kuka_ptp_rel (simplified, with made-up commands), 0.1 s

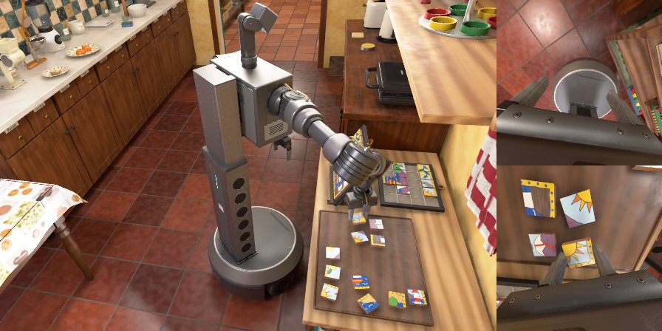R joints 76 106 -113 129 -57 -18 42, 168 -542 776, 0 1 -100, -90 43 0, 49. L joints -9 5 -31 116 -2 -105 33, 294 117 643, 0 0 -100, 0 -100 0, 110. Torso joints 693. Base. Camera -652 -1136 1826, 39 68 -63, 83 -55 -7

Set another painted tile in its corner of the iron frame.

R: PTP_REL {A1 -0.06, A2 -1.23, A3 2.08, A4 -2.84, A5 -1.18, A6 2.08, A7 -8.69}
R: GRIP(44.7)
L: PTP_REL {A1 -0.07, A2 0.04, A3 0.01, A4 0.09, A5 0.00, A6 0.03, A7 -0.01}
